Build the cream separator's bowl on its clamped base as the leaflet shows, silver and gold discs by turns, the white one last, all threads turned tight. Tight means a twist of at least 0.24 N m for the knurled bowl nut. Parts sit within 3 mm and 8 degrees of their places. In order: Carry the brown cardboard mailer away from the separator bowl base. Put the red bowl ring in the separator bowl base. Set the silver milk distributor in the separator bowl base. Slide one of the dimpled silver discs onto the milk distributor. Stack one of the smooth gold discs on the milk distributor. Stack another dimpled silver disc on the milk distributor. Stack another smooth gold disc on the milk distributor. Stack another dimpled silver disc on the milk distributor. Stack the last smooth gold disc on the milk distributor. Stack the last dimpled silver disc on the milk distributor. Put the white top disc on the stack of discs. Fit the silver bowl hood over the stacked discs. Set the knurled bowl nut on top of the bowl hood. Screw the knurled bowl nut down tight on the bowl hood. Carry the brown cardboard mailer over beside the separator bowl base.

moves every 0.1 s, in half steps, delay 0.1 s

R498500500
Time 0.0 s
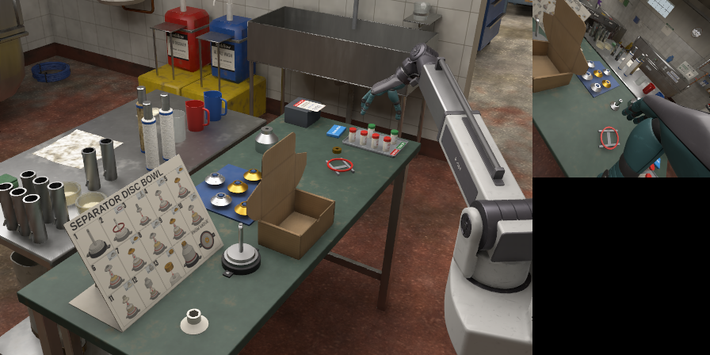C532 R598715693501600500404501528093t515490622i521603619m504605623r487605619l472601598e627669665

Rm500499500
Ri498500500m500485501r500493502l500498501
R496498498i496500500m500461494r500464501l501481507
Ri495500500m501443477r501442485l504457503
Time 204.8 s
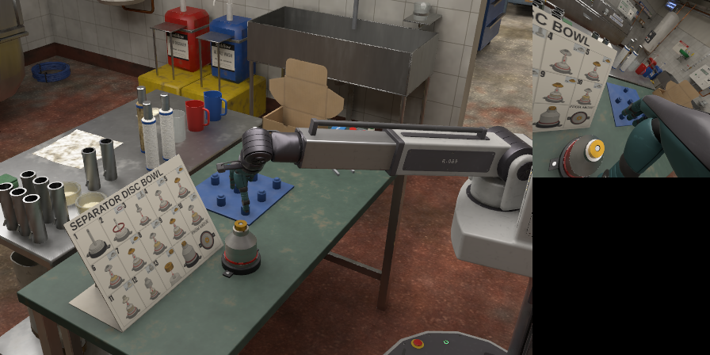C532 R487724583500600500471500596093t515490622i521603619m504605623r487601621l472597601e522678564

R510494529t500507500i500494502m500492500r500495499l500493503
R518490551500504504500t500510500i500491503m500489500r500490499l500491504
R529486578500508506500t500511500i500490503m500489500r500489500l500492503
R535484595500510506500t500511500i500490502m500489500r500489500l500493502
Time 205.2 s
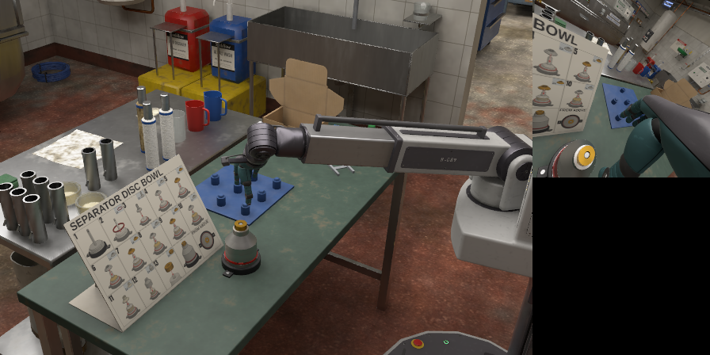C532 R490723590498600500474499596082t515498622i521596621m504596623r487595620l472591603e525677569

R537482601502512506500t500511500i500489501m500489500r500490500l500493502
R537482601501512508500t500510500i500489501m500489500r500490500l500494502
R537482603501510508500t500507500i500489500m500489500r500489500
R539482603502510506500t500506500i500496500m500495500r500495500l501494501
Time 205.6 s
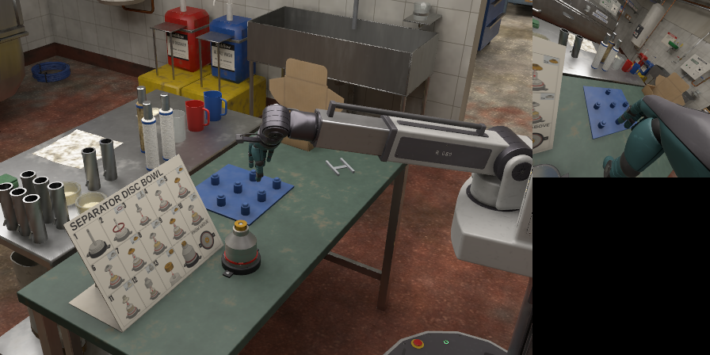C532 R498719612492600501482498598055t515511622i521582623m504582623r487582620l472583606e534675586

R537482601502512506500t500506500i500499500m500495500r500495500l501497501
R537482601501512508500t500506500i500497500r500498500l500497501
R537482601501512508500t500499500
R539482603501512508500t501510498i499489499m500495499
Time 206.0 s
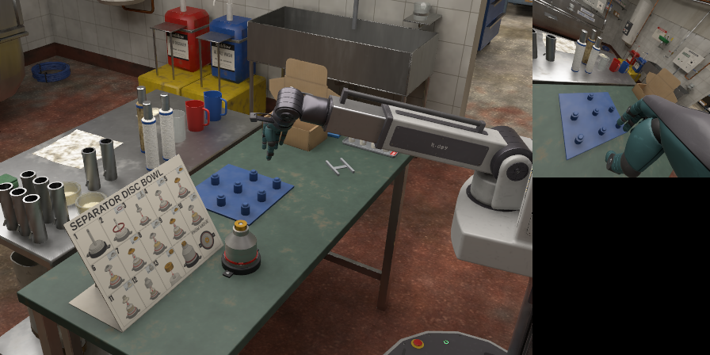C532 R507715634487599502490497599043t515518622i521577623m504575623r488576620l472578607e543672603

R539482603502510506500t500499500i500499500m500500499l500499500
R539482605502510506500t500500499i500501500m500501500
R537482603501512508500t500498500i500504500
R537482601503512508500
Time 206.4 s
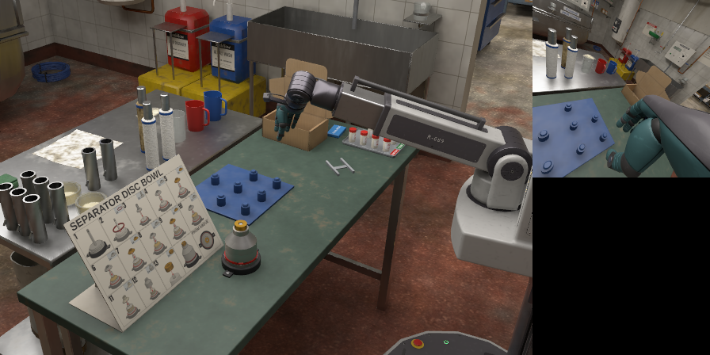C532 R515711656482598503498496600040t515519622i521574623m504575623r488576620l472577607e551670620

R539482603503512508500
R537482601501510508500
R537482601502510506500
R537482601502512506500
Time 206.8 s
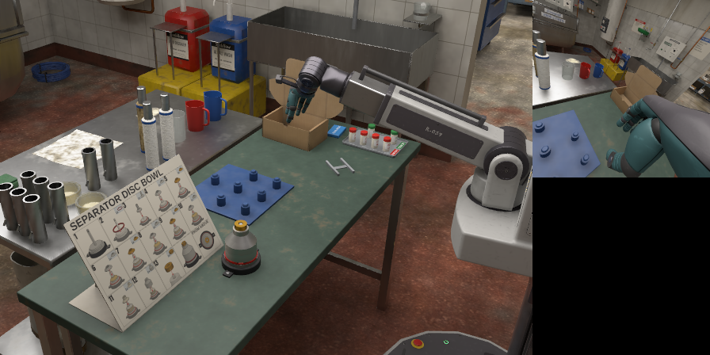C532 R524707678476597506506496600040t515520622i521575623m504575623r488576620l472577607e559668637

R537482603501512508500
R537482603501512508500
R537482601502512506500
R537482601504512506500
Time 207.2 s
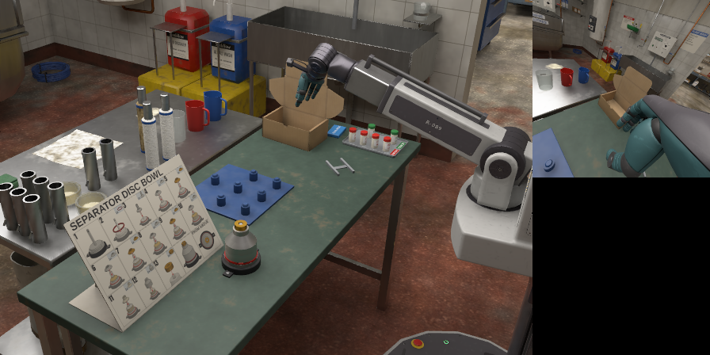C532 R532703700471595509515496599040t515520622i521575623m504575623r488576620l472577607e566665654

R537484601503510508500
R537484601501510508500
R537482601501512508500
R537482599502512506500
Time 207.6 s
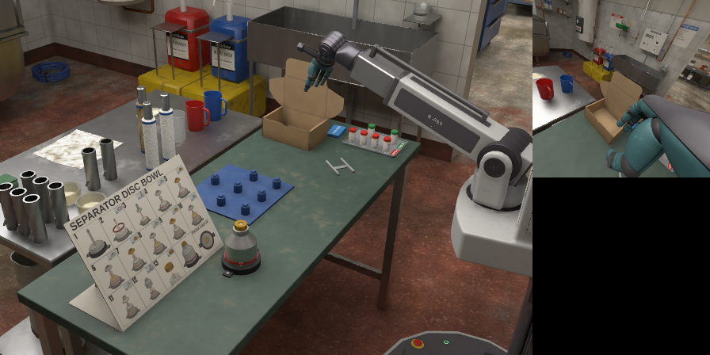C532 R540699719467594511522496597040t515520622i521575623m504575623r488576620l472577607e572662672

R537482601502512506500
R537482601501512508500
R535484599503512508500
R531486600503512508500
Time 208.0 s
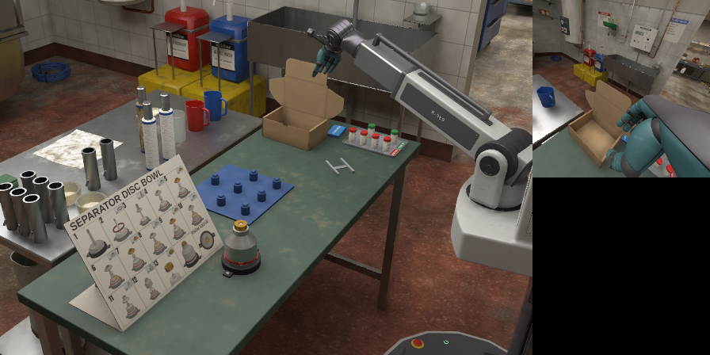C532 R548695741463592515531497595040t515520622i521575623m504575623r488576620l472577607e578659690

R523488602501514510500
R513492601501512508500
R501498594502508504500
R488502587502506504500
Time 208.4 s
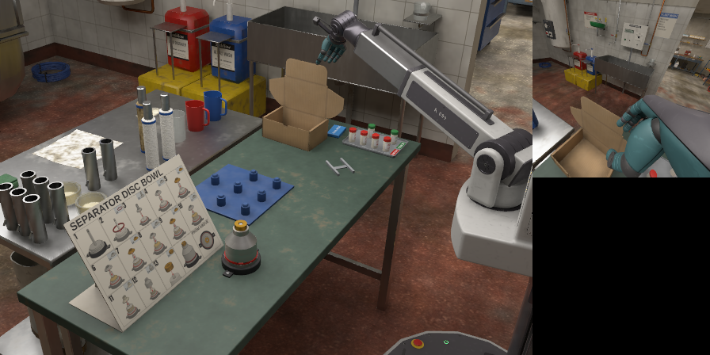C532 R554693766458589519540499592040t515520622i521575623m504575623r488576620l472577607e582657709

R476506585502506504500
R468510582502506504500
R464514578502506504500
R465514570502506502500
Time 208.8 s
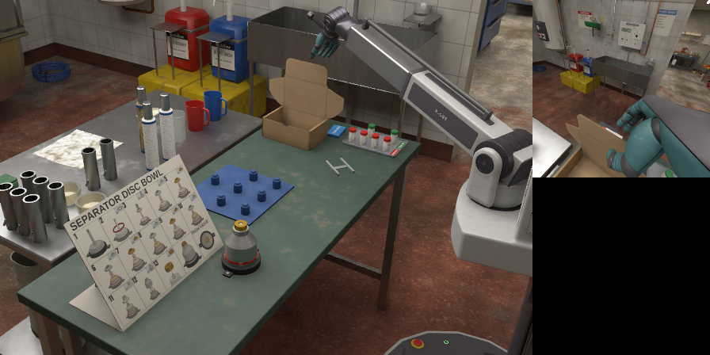C532 R549694784457588521544500590040t515520622i521575623m504575623r488576620l472577607e577658726

R472510556502506502500
R482506535
R491502515
hold
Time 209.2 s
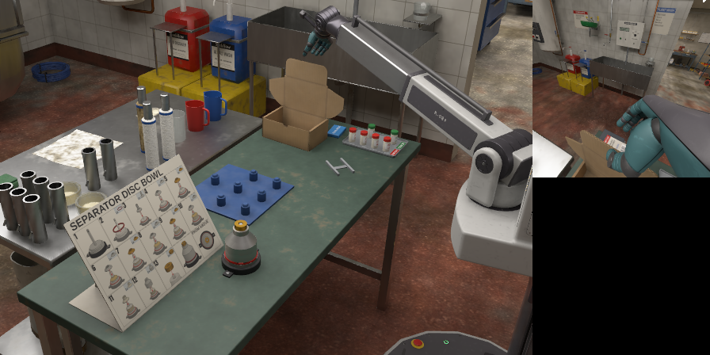C532 R545696795456587523546500589040t515520622i521575623m504575623r488576620l472577607e571660738

hold
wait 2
R498500498
R498500496
hold
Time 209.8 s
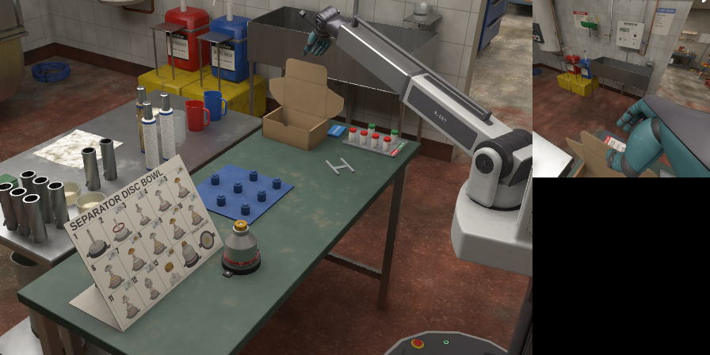C532 R544696795456587523546500589040t515520622i521575623m504575623r488576620l472577607e570660738

R498500498
hold
R498500500
R498512500t500503500i500497500m500496500r500496500l500491501
R498532498t500504500i500496500m500495500r500494500
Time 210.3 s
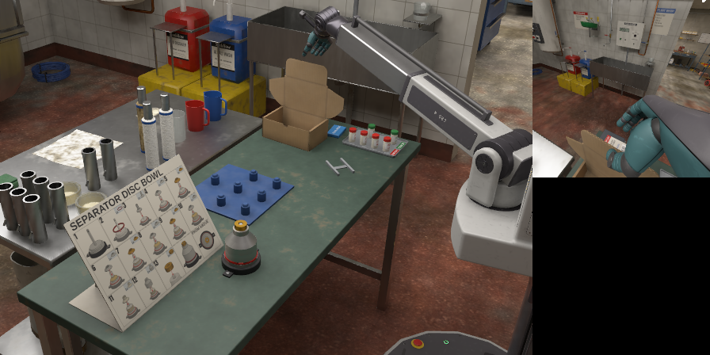C532 R544696795456587523546500589040t515520622i521575623m504575623r488576620l472577607e570660737

R498546498t500504500i500496500m500495500r500494500
R498550498t500504500i500496500m500495500r500494500l501498500
R498548498i500496500m500495500l500501500
R498544498t500503500i500496500m500497500l500501500
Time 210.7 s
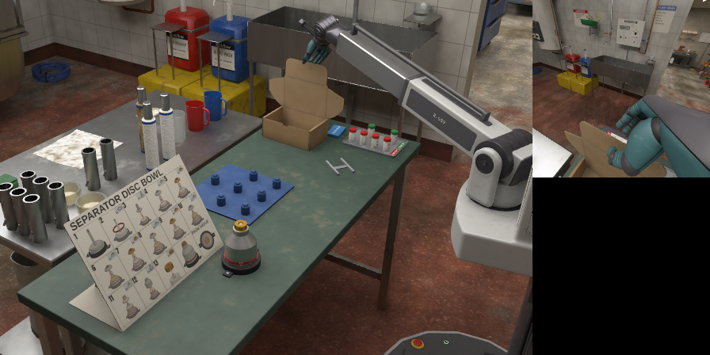C532 R544705794456587523546500589030t515524622i521570623m504569623r488569620l472568608e570668737

R498532500t500503500i500497500
R498514500t500504500m500499500l500499500
Rt501513497i500494499m500496499
Rt499501500i500499500m499500500l500503500
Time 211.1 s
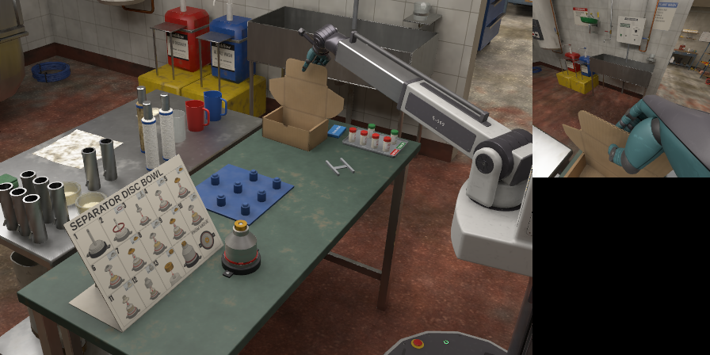C532 R544712794456587523546500589023t516528622i521566623m504566623r488567620l472569608e570674736

Rt499498501i500501500m500501500l500500499
Rt499498502i500500501m500498501r500496500l500501500
Rt500503501i500497500m500495500r500494500l500498500
Rt500505500i500496500m500495500r500494500l500495500
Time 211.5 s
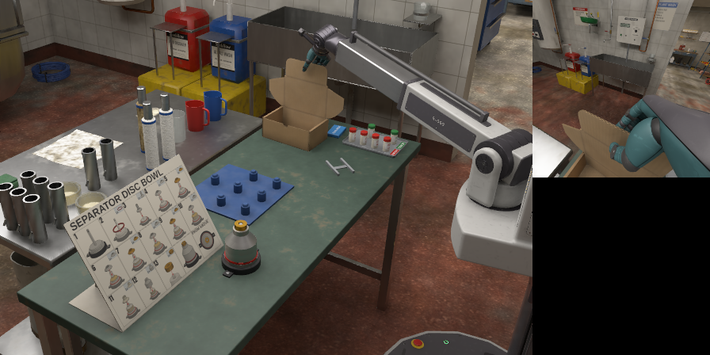C532 R544712794456587523546500589019t515530622i521565623m504565623r488566620l472569608e570674736

Rt500505500i500495499m500494500r500494500l500498500
Rt500504500i500496499m500495500r500494500l500499500
Rt500504500i500496499m500495500r500494500l500497500
Rt500504500i501500500m500494500r500494500l501493500
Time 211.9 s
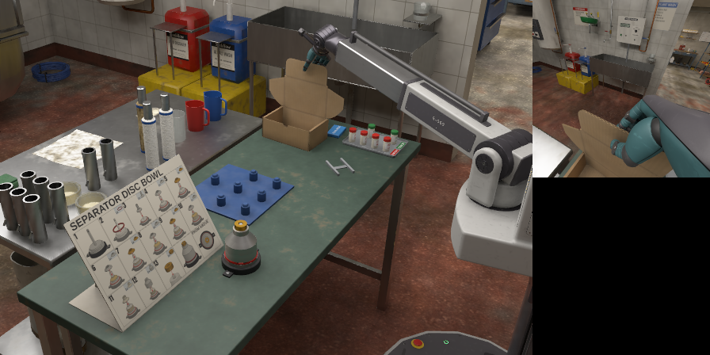C532 R544712794456587523546500589007t515536622i521559622m504558623r488558620l472567608e570674736

Rt500505500m500495500l501492500
Rt500505500i500501501m500498500l500493499
Rt500500499m500500499l500493499
hold
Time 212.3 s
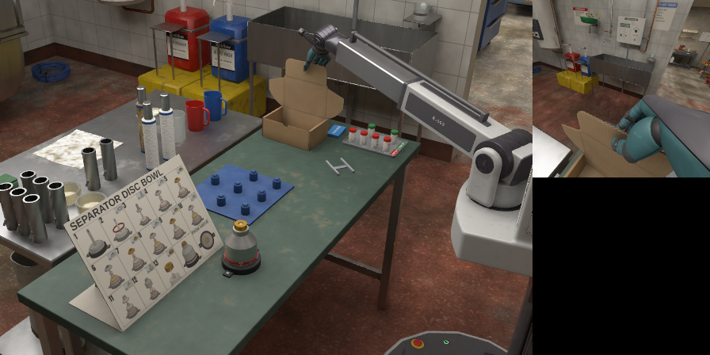C532 R544712794456587523546500589002t515539623i521559622m504554624r487552620l473558608e570674736

Rt500499499i500497499l500498500
Ri500496499l500499500
hold
Ri500503501
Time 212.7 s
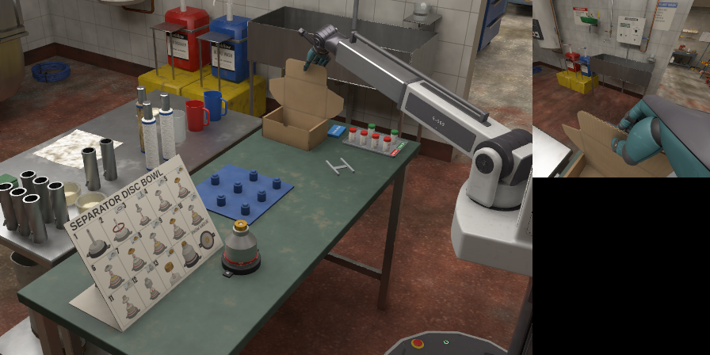C532 R544712794456587523546500589002t515538622i521557622m504554623r487552620l472554607e570674736

Ri500502501
Ri500498500
Ri500496499
Ri500496499
Rt500503499i500499500r500498499l500498500
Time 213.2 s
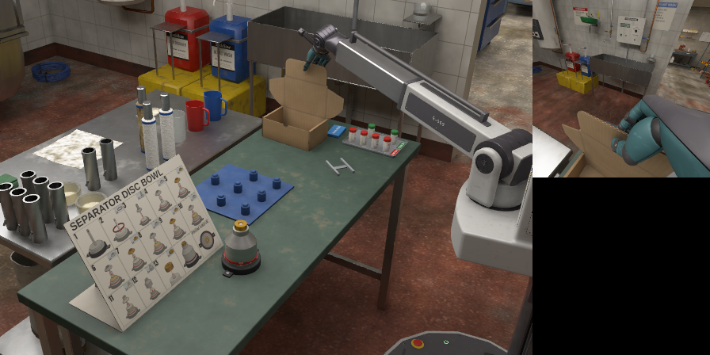C532 R544712794456587523546500589002t515538622i521556621m504554623r487552620l472553607e570674736

Rt501508497i500498499m500498499
Rt501509497
Ri500497499
Rt500506498
Ri499496499m501498499
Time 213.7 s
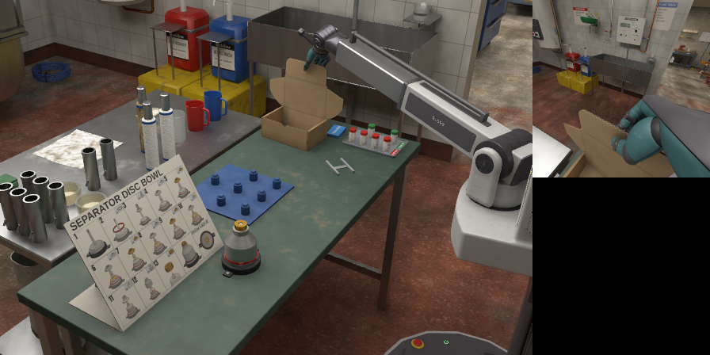C532 R544712794456587523546500589000t515540621i521556621m504554623r487551619l472552607e570674736

hold
hold
R493494489502500500500
R485488481504500498500
R482486477506500496500
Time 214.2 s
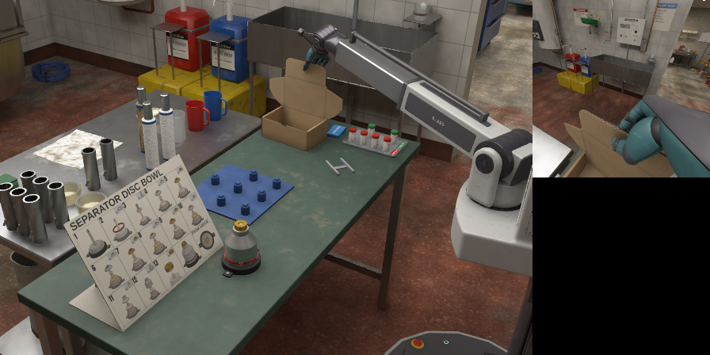C532 R543711793456586524546499589000t515540622i521555621m504554622r487551619l472552607e570674735

R482486475506500496500
R482486473506500496500
R482486475506500496500
R482482475506500496500
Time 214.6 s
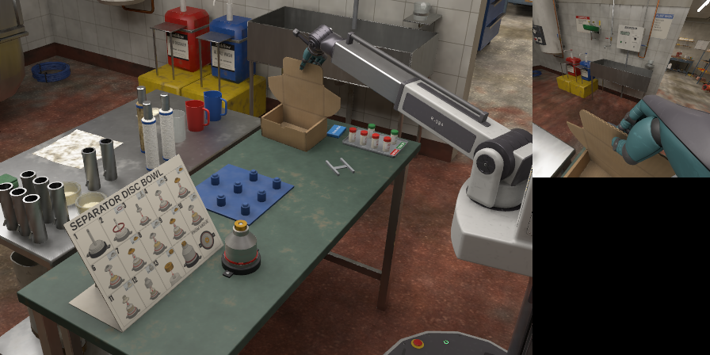C532 R540708788458587528546494588000t515540622i521555621m504554622r487551619l472552607e566672729

R485474479506500498500
R491462487
R496454494
R505454488500498500500
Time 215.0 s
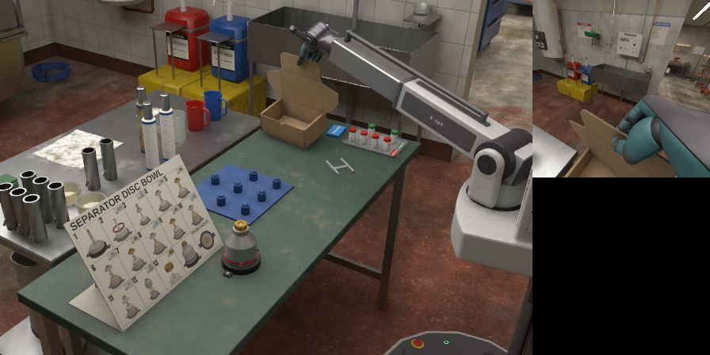C532 R537701784460586531546490588000t515540622i521555621m504554622r487551619l472552607e563669724

R511460481500494500500
R516472477500482500500
R520482475500472500500
R524488468500468500500
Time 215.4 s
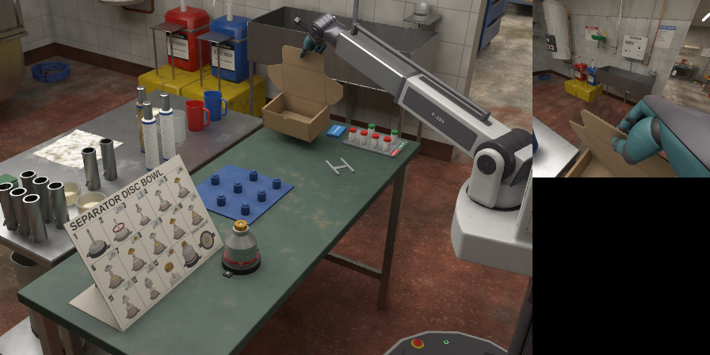C532 R539694780458586529540489591000t515540622i521555621m504553622r487551619l472552607e567662721

R527492462500466500500
R527492460500466500500
R529492460500468500500
R529492460500466500500
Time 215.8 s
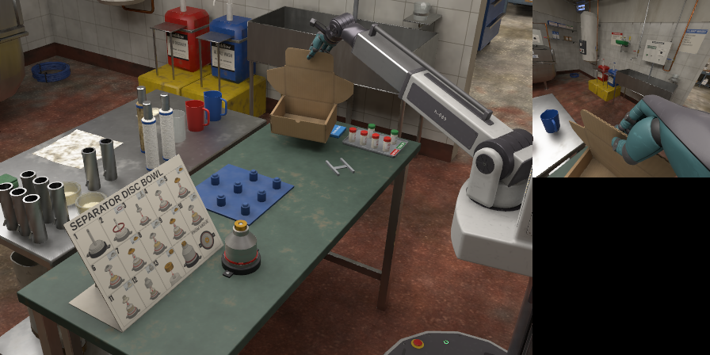C532 R545692772452586518517489598000t515540622i521555621m504553622r487551619l472552607e581660717

R529492458500466500500
R529494460498468500500
R527494460498468500500
R525494460500466500500
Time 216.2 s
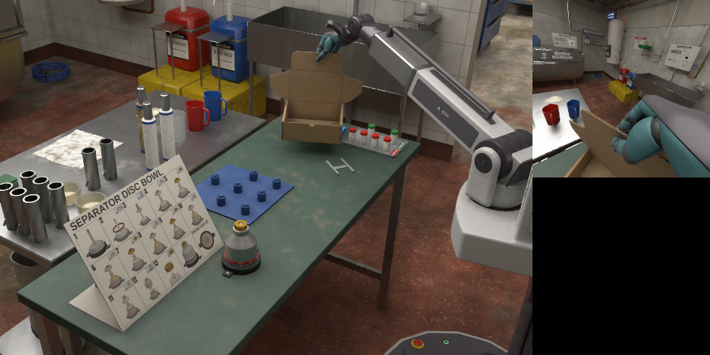C532 R552691761450586504489490599000t515540622i521555621m504553622r487551619l472552607e594659713

R525496460500466500500
R525498458500466500500
R527500454498466500500
R527502452498466500500
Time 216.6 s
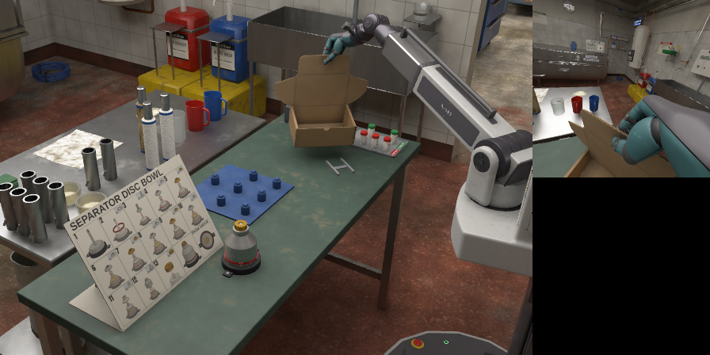C532 R557690751450586491465489593000t515540622i521555621m504553622r487551619l472552607e605659711

R528502450500466500500
R524504450500468500500
R524506450498466500500
R523506452498466500500
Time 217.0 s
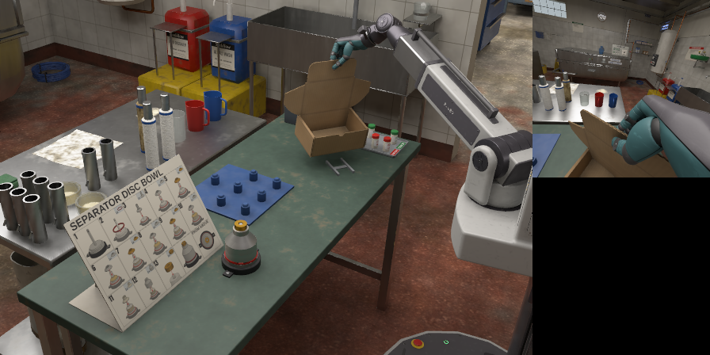C532 R563691740453586479443489581000t515540622i521555621m504553622r487551619l472552607e614660708

R524506450498466500500
R524506450498466498500
R521506451498468498500
R519506459498472500500
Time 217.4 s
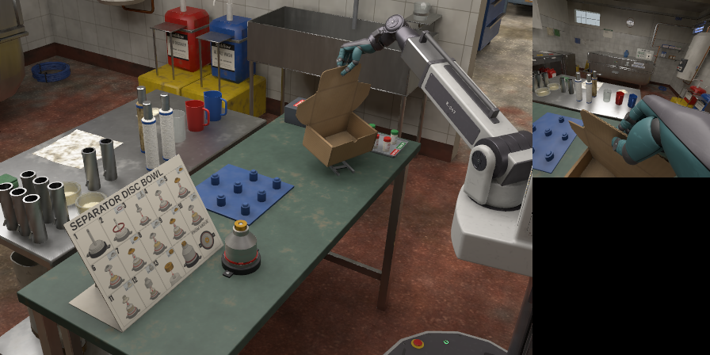C532 R568692729459586469426489567000t515540622i521555621m504553622r487551619l472552607e620661707

R514506469500478500500
R507504482500486498500
hold
R498500500
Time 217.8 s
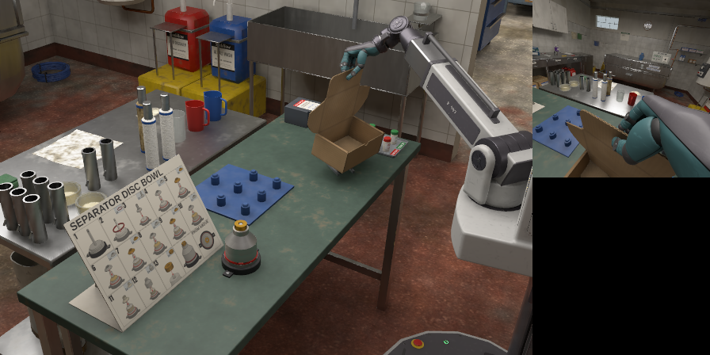C532 R572693722465586463416489553000t515540622i521555621m504553622r487551619l472552607e623662706

R498500500498500500500
hold
hold
B500505501
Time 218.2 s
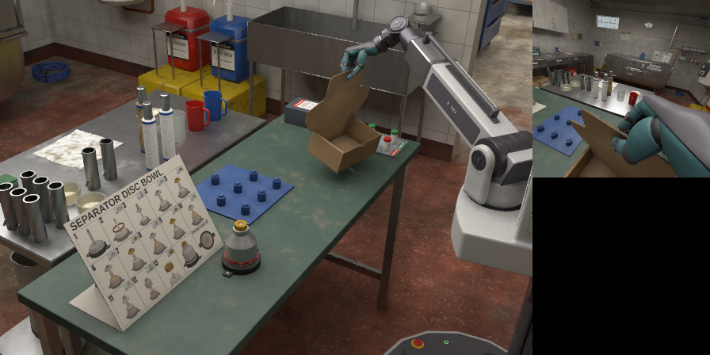C532 R572693722465586463416489553000t515540622i521555621m504554622r487551619l472552607e623662707

B500515503
B500526506
B500535508
B499543509
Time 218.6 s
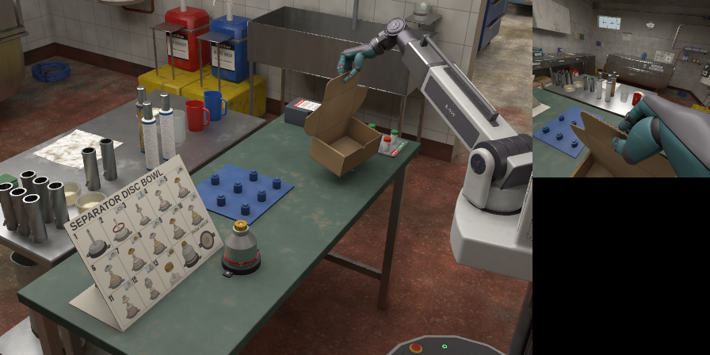C532 R567693713466586462415489552000t515540622i521555621m504553622r487551619l472552607e620662701

B499551511
B499557512
B499562513
B499564514
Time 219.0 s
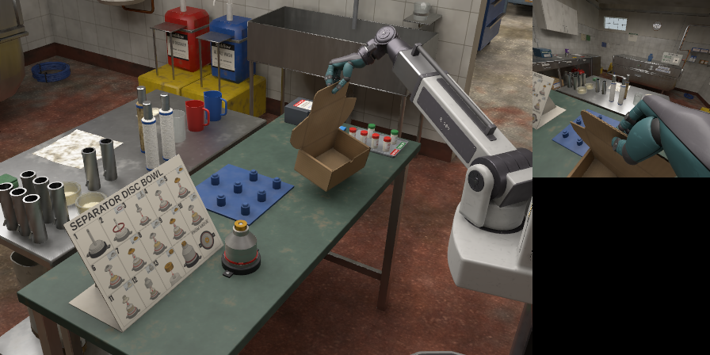C532 R555693688467586461414489549000t515540622i521555621m504553622r487551619l472552607e608662679

B499565514
B499563514
B499561513
B500557512
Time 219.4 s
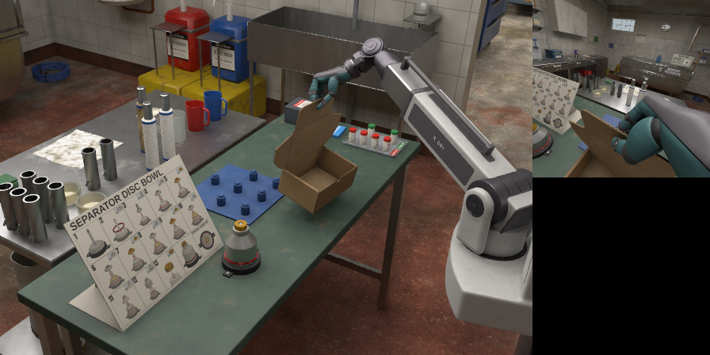C532 R540693656469586460412489546000t515540622i521555621m504553622r487551619l472552607e594662650

B500551511
B499544510
B499536508
B500525505
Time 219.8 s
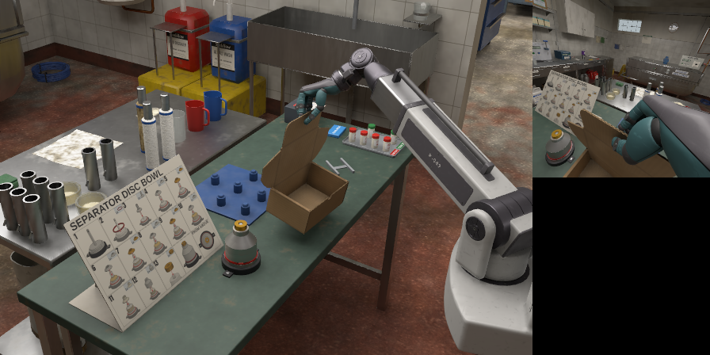C532 R531693634470586459410489543000t515540622i521555621m504553622r487551619l472552607e584662626

B500515503
hold
hold
hold
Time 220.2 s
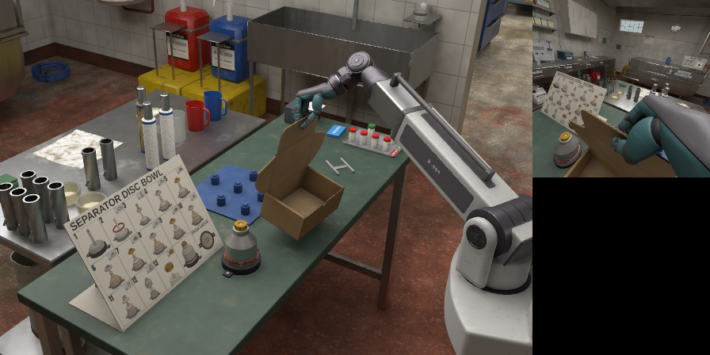C532 R528693626470586458410489542000t515540622i521555621m504553622r487551619l472552607e581662618

hold
hold
R494516496500494500500
R490534493500490500500
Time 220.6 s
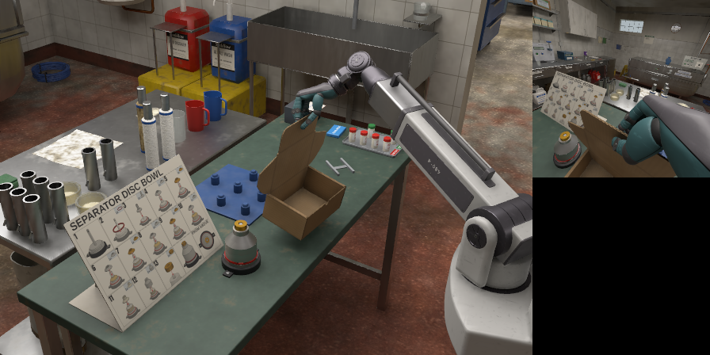C532 R528693626471586458410489542000t515540622i521555621m504553622r487551619l472552607e581662618

R488540493500488498500
R490538495500490498500
R492532497
R494528500500498500500
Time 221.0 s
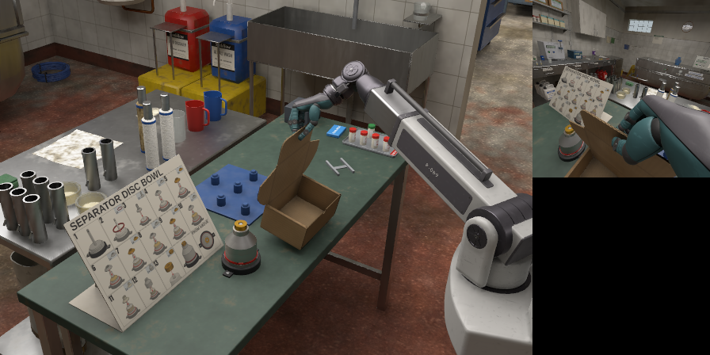C532 R526702625475586456407490534000t515540622i521555621m504553622r487551619l472552607e578668619

R494524502
R490524505500500496500
R483518509498500494500
R477512514498500494500
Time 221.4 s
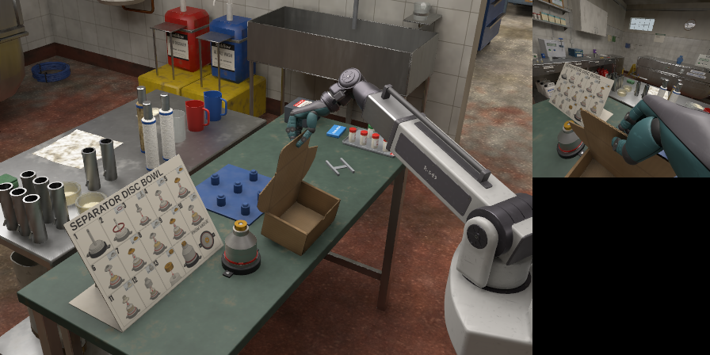C532 R525707625476586456406491534000t515540622i521555621m504553622r487551619l472552607e577673620

R475510514498500494500
R475510512498500494500
R477510512498500494500
R479510513498500496500
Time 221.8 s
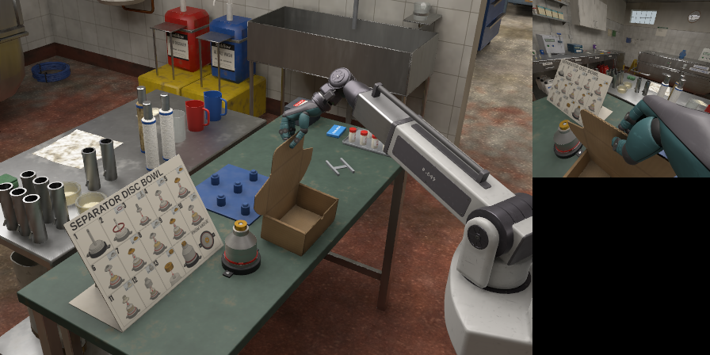C532 R520709628480587454406496534000t515540622i521555621m504553622r487551619l472552607e571673624

R479510513498502496500
R481510511498502496500
R488506505
R494502502500500498500
